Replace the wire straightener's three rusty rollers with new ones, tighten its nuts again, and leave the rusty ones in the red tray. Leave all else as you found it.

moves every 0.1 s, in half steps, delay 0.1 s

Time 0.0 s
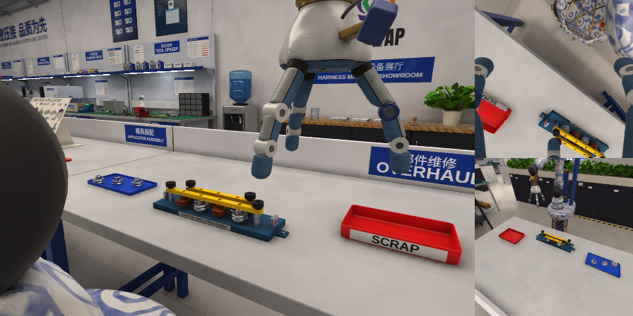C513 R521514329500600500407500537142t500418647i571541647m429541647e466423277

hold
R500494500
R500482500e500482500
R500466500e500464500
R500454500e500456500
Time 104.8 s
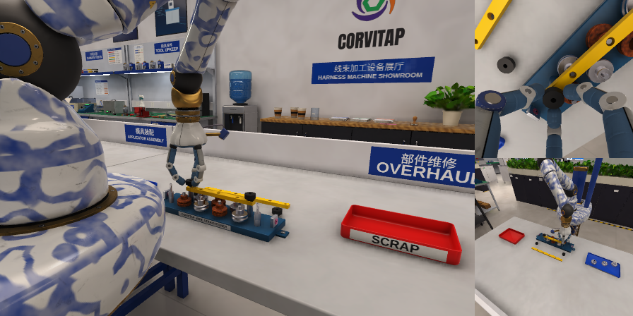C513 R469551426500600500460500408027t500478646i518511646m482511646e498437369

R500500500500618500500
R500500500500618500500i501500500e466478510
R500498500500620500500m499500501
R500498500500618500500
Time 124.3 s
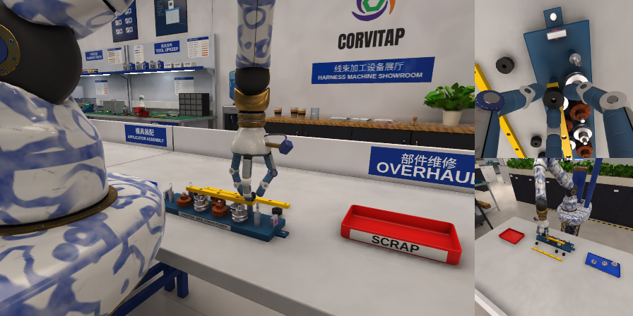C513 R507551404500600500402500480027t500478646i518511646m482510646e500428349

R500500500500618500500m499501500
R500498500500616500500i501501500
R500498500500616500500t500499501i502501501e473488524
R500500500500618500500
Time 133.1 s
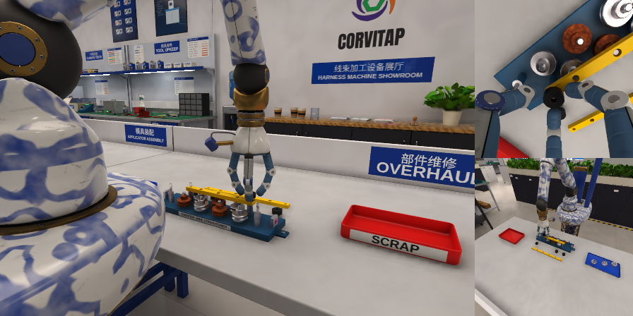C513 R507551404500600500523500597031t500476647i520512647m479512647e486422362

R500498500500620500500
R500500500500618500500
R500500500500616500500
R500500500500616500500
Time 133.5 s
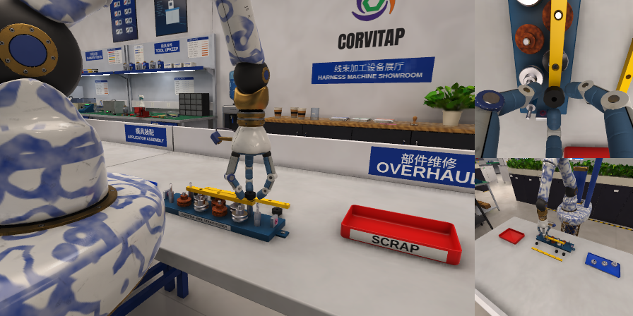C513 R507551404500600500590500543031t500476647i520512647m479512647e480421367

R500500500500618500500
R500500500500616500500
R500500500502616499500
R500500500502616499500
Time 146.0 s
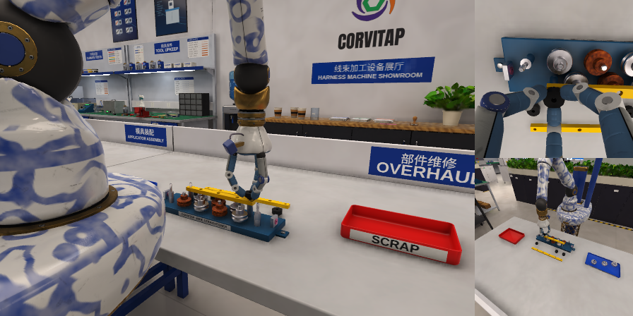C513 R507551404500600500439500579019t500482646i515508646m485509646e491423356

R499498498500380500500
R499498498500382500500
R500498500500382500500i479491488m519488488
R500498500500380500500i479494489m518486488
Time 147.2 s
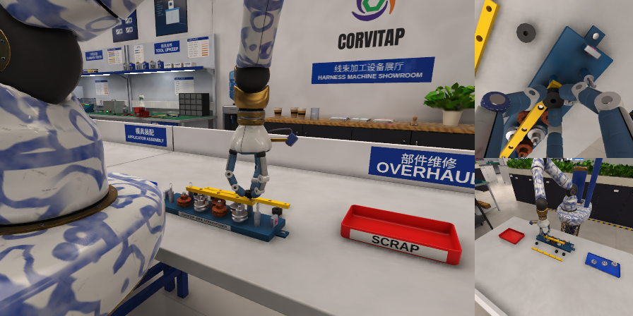C513 R507550404500600500453500412018t500483646i515507646m485510646e507434342

R500478500500506500500i479495490m518485488
R500472507500530500500
R504472517500560500500
R509480540500582500500
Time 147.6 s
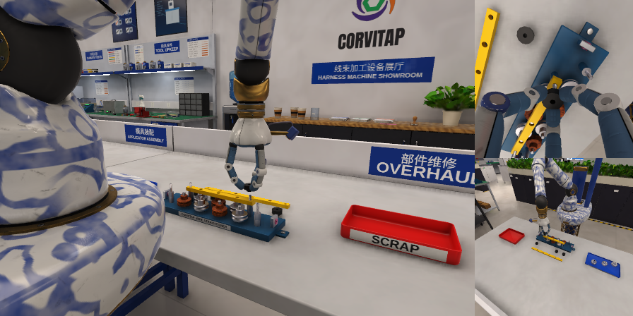C513 R507546404500600500440500420018t500483646i512508645m483509647e505431342

R512490559500596500500i483493491m522488487
R512508563500598500500
R510526557500590500500
R508550542502554499500
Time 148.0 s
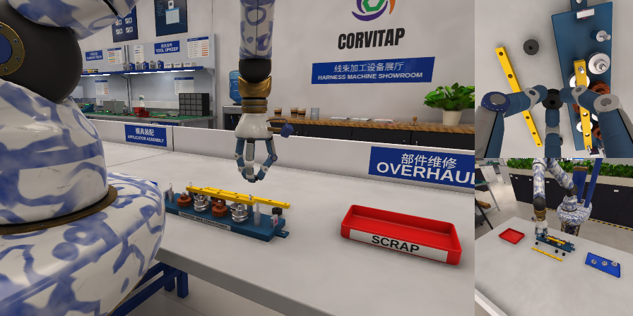C513 R509545416500600500402500478018t500483646i512509645m482508647e501430352

R507572529502518499500t500514493i484492490m523488486e524550544
R504576517
R502566506
R500546500
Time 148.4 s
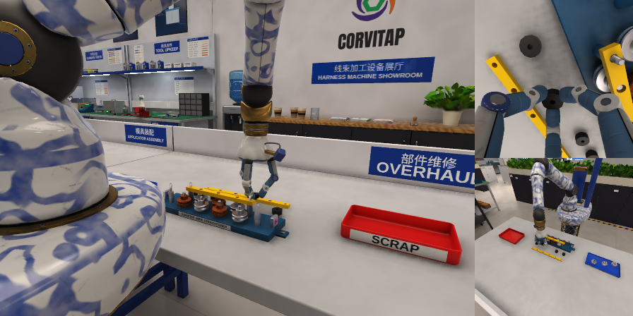C513 R510560422499600500400499494018t500483646i512508645m482509647e505440363

R500530500
R500514500
hold
hold
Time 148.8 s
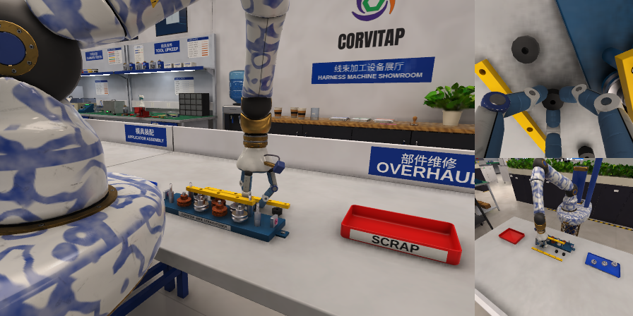C513 R510565422500600501400500494018t500483646i513508645m483509647e506444366

R500502500500498500500t499510495i487495493m518491490
R500502500500496500500t500504498i495498498m506497497
R500502500500498500500t500499500i501500500m499500500
R500502500500502500500t500499500i501500500m499500500
R501502497500500500500t500498500i501501500m499500500
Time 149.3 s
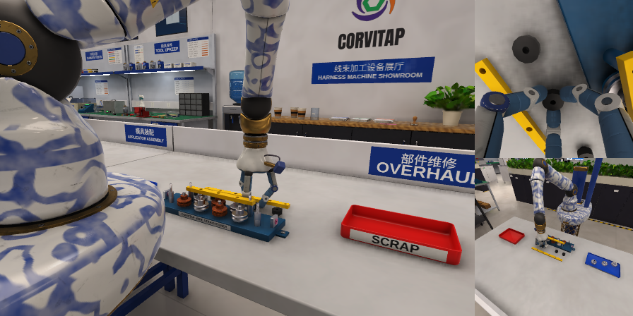C513 R510565422500600501400500493020t500482646i514509646m482510647e506444365

R501498497t500498500i502501500m499501500
R500486500t500494500i506504500m496503500
R500472500500506500500t500494500i507504500
R499456498498532501500m498502500
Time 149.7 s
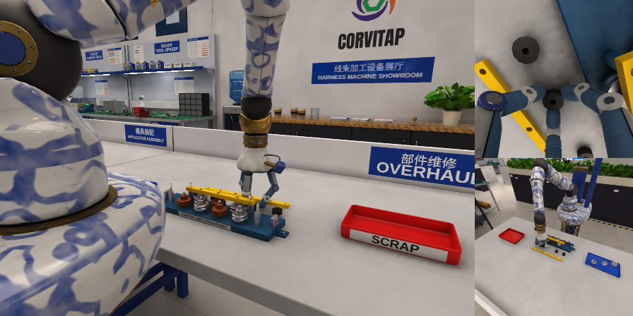C513 R510565422500600501400500493026t500479646i516510646m480511647e506443365

R497442499498560501500i503501501
R490434499500582500500t500499501
R481432496500594500500
R470442491500600500500
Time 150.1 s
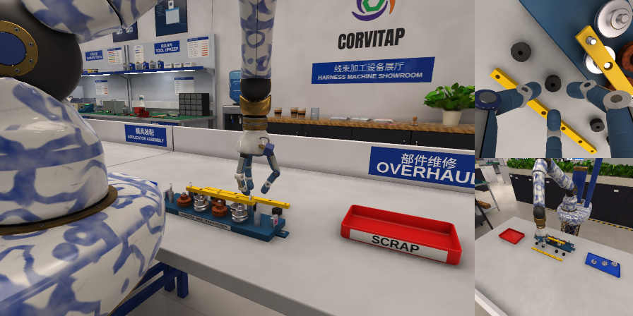C513 R509553422500600501405500532035t500474646i522513646m478513647e500434363

R459456488498602501500
R447474484498602501500
R439490482500602500500
R437502483500602500500
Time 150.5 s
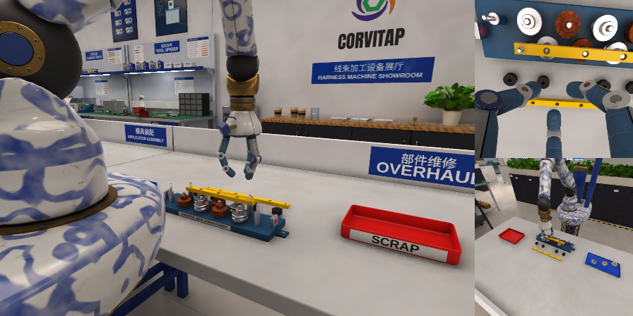C513 R501543419500600500453500588035t500474647i522513647m478513647e487423363

R444510483501600502500e458484512
R462518489501602502500
R479520492499596503500
R491514496498558501500
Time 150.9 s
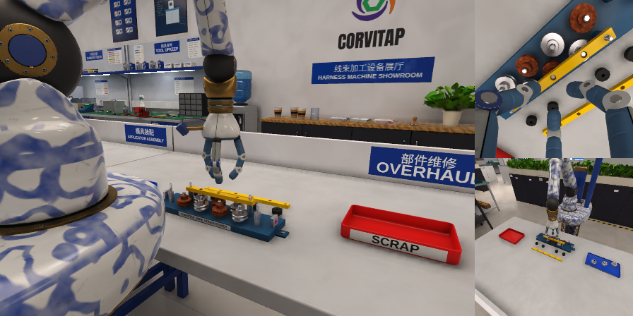C513 R489545416500600501528499596035t500474647i522513647m478513647e476419367

R497506499500520500500
hold
R500500500500500500500
hold
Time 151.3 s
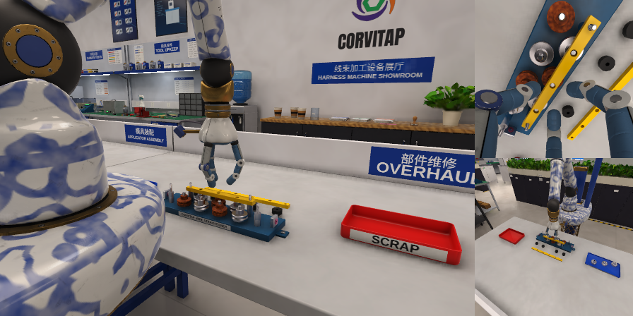C513 R488547415500600500552500586035t500474647i522513647m478513647e474419369

hold
R502512499
R500526500
R500528500
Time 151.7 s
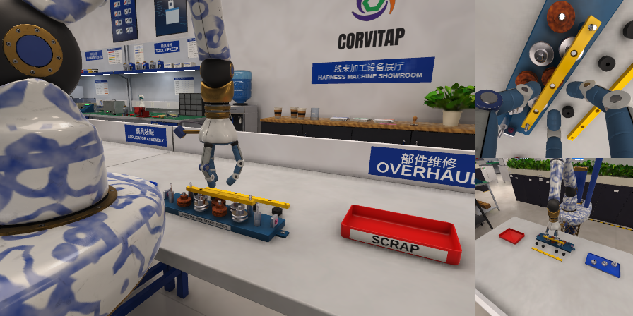C513 R488548415500600500552500586035t500474647i522513647m478513647e475420369

R500522500
R500512500
R500504500
hold
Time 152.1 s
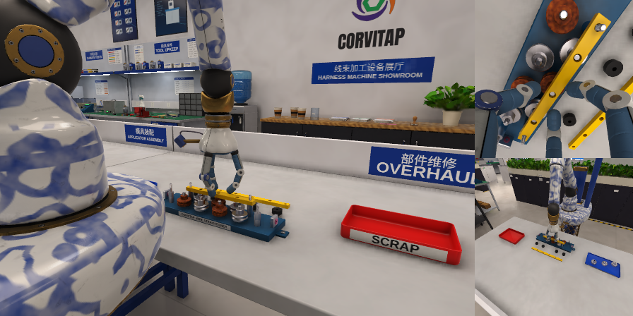C513 R488553415500600500552500586035t500474647i522513647m478513647e476422373

hold
Rt500506502i495497501m505497501
hold
Rt500507501i495497500m505497500
Rt500510498i494497499m506496499
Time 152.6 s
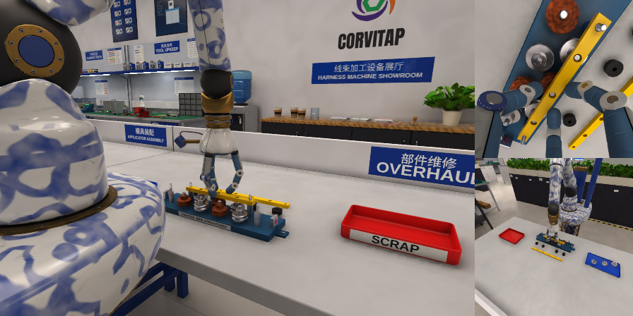C513 R488553415500600500552500586028t500478649i519511648m480511648e476422373

Rt500512497
Rt500511497i496497499m504497499
Rt500511497i495496499m506496498
Rt500511496i495495498m507495497
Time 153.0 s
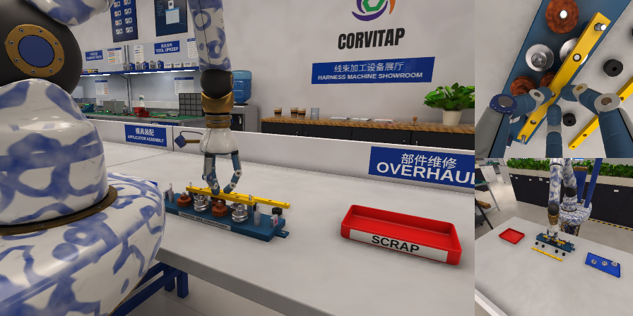C513 R488553415500600500552500586014t500490646i514509647m485509647e476422373

Rt500511497i495493498m507493497
Rt500512495i495491496m506491496
Rt500513494i496489496m505489496
Rt500515491i498489496m503488495
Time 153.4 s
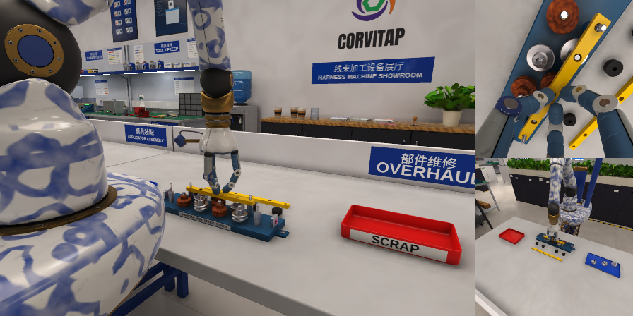C513 R488553415500600500552500586011t500492647i513510648m488510647e476422372

R500500500
R500490500
R500478500
R500468500
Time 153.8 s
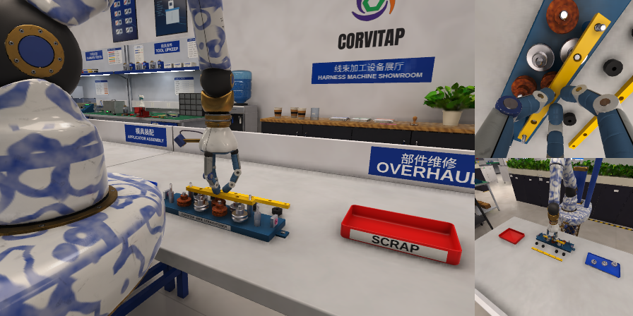C513 R488552415500600500552500586011t500492647i513510647m488510647e476422372

R501462502
R505460508
R512464519
R524472542
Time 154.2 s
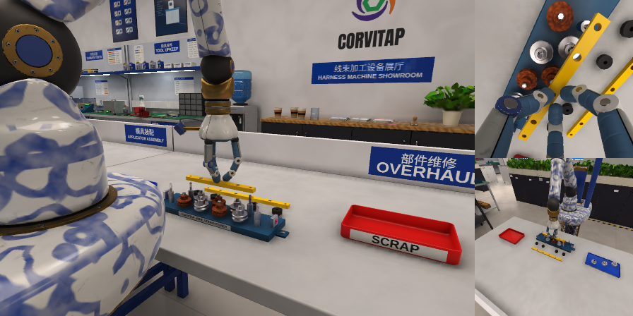C513 R488545416500600500552500586011t500492647i513510647m488510647e474418368

R539482565
R553490587
R562498601
R559514600
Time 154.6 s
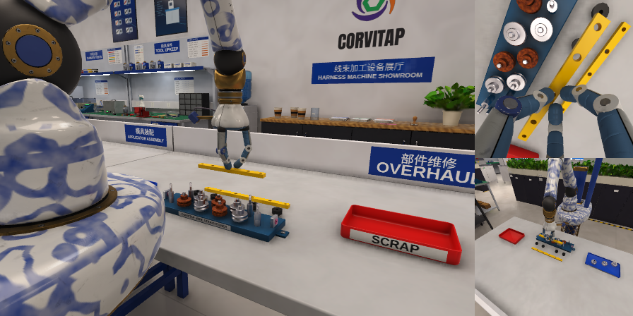C513 R496540429500600500552500586011t500492647i513510647m488510647e477422372

R553530590
R542550570
R532568551
R518578529
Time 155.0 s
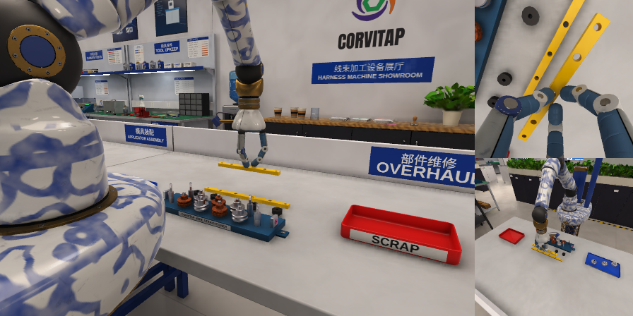C513 R507546448499600499552501586011t500492647i513510647m488510647e485438385

R509578513
R502560503
R500538500
R500518500
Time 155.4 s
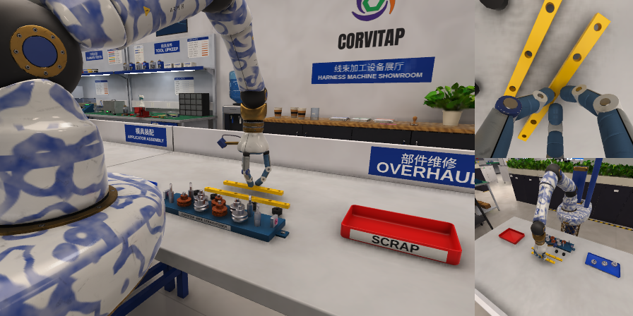C513 R510562453499600500552501585011t500492647i513510647m488510647e488450392

hold
hold
hold
R499500498500498500500t500508496i500499500m499499500
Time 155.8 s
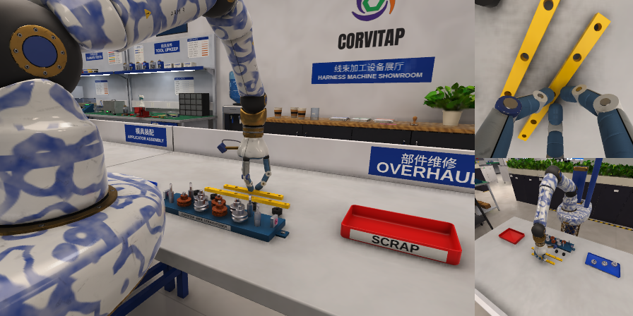C513 R510564453499600500552500585011t500492647i513510647m488510647e488451392

R500500500500496500500t500499500i499500500m499500500
R500500500500498500500i501500500m499500500
R500500500500502500500t500497501i502500500m498500500
R500500500500500500500t500496501i503501500m498501500
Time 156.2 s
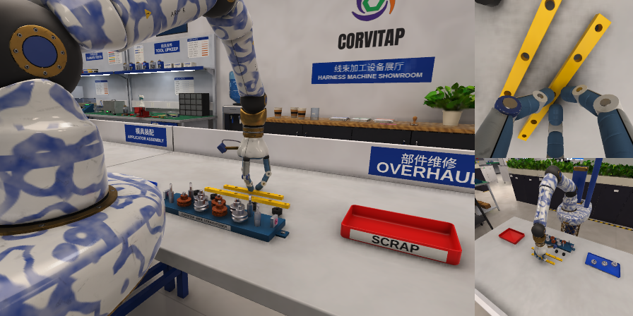C513 R510564453499600500551500586012t500492647i513510647m487510647e488451392

R500496500t500496500i503502500m497502500
R499484498500500500500t500486500i507503500m493503500
R499468498500500500500t500485499i507503499m492503500e503482486
R497444492500486500500t500490499i505501499m495501500
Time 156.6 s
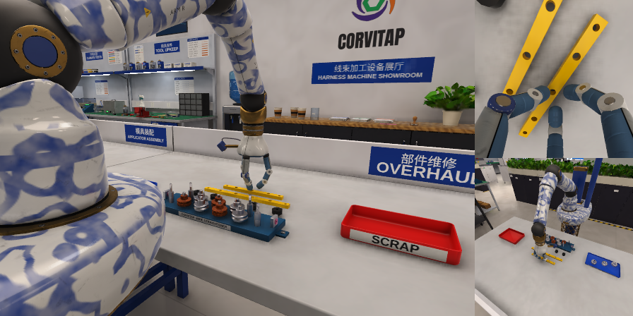C513 R510562453499600500551500586024t500483647i518512647m482512647e488450392

R494430483500468500500i501499500m499499500
R484430463500458500500t500501500
R473440439498454501500i499499500
R461458413498452501500
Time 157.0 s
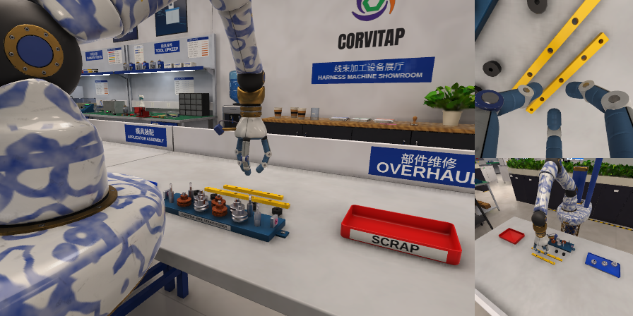C513 R507548447500600501528499596032t500476646i521512647m480512647e488440384

R454474394498454501500
R449488386498452501500
R447500384498452501500
R451510389498452501500
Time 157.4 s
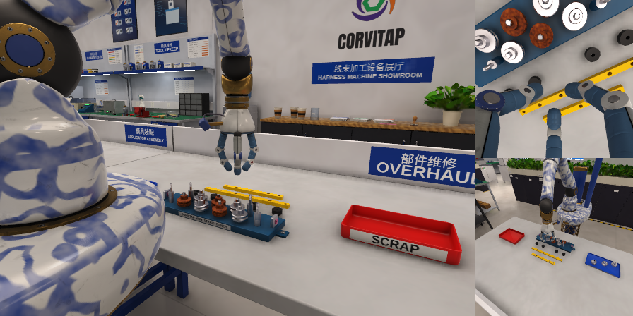C513 R498543424500600501493499600030t500477647i520512647m480512647e484424369

R455518400498454501500
R468528428497452502500
R482532457497456502500
R493522481498474501500
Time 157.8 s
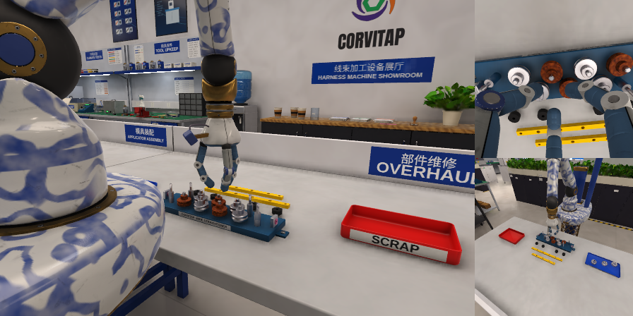C513 R490548406500600501458500591030t500477647i520512647m480512647e480418360

hold
R499500498500498500500
hold
hold
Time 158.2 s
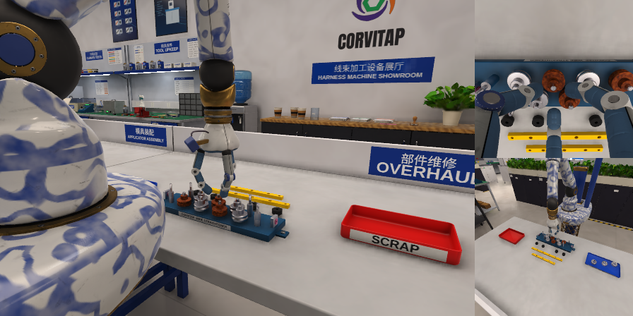C513 R489550404500600501451500587030t500477647i520512647m480512647e482419360

R500520500
R500540500
R500542500
R500534500
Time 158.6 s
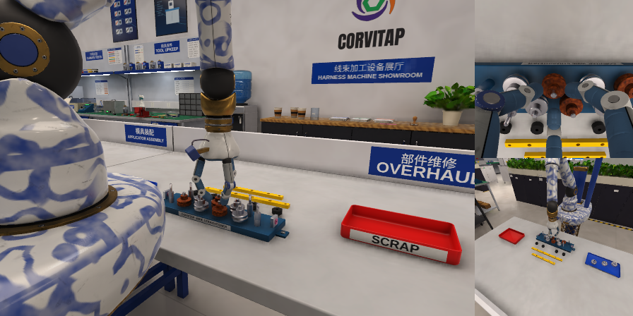C513 R489555404500600500451500587030t500477647i520512647m480512647e483421363

R500518500
R500506500
hold
hold
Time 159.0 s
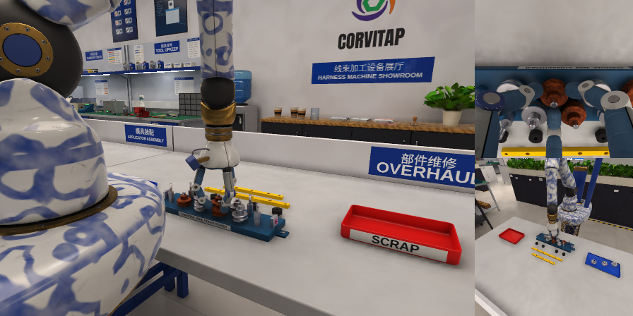C513 R489559404500600500452500587030t500477647i520512647m480512647e485424367

R500500500500498500500t500503500i498498500m502498500
R500500500500496500500t500505500i496497500m504497500
R500498500500500500500t500505500
Rt500501499i499499499m502499499
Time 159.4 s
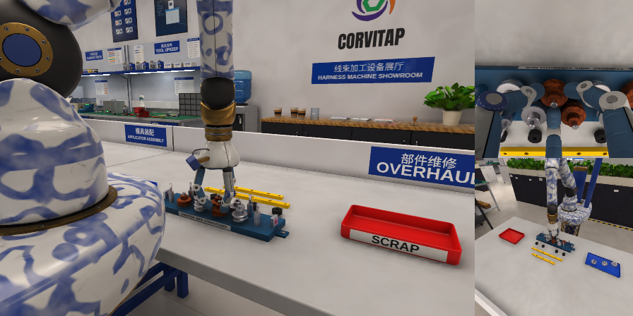C513 R489559404500600501450500587026t500480647i519510647m481511647e485424367

Rt500507497i491495496m509495496
R500502500500498500500t500507497i490495495m510494495
R500502500500500500500t500507498i489495496m511494496
Rt500508497i488494495m512494495
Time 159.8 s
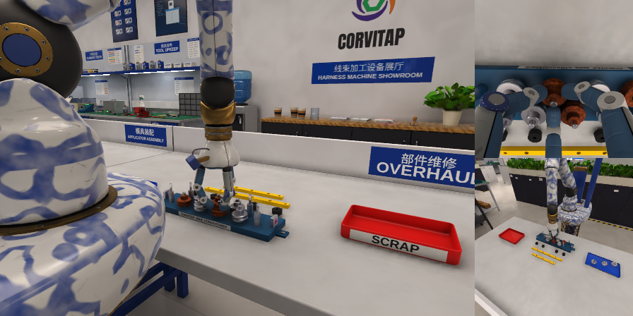C513 R489558404500600501450499587021t500483646i517509646m483509646e485423367

Ri487494494m513493494
R500502500498498501500t500509496i486493493m514493493
R500500500498500501500t500510495i485493492m515492492
R500498500500504500500t500511495i484492492m516492492
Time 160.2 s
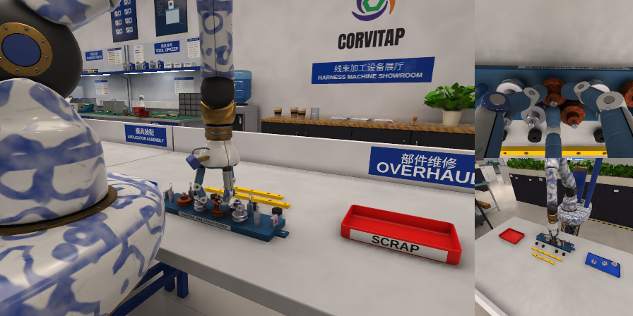C513 R489558404500600500450500587021t500483646i517509646m483509647e485423366

R500490500t500512494i483491491m517491491
R500478500t500513494i482491490m518490490
R502470499t500514493i481490489m519490489
R499464498i480489489m520489489
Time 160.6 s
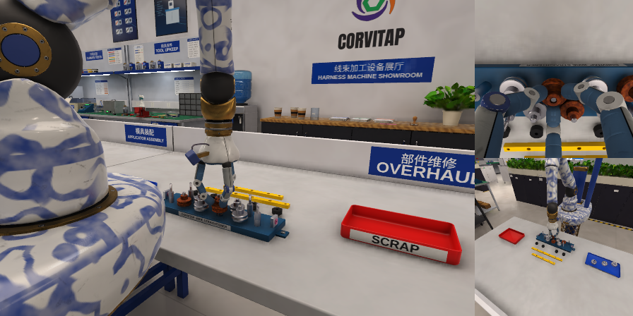C513 R489555404500600500452500588021t500483646i517509646m483509647e484422365

R500462500t500515493i479489488m521489488
R502462499
R512460497
R526460493
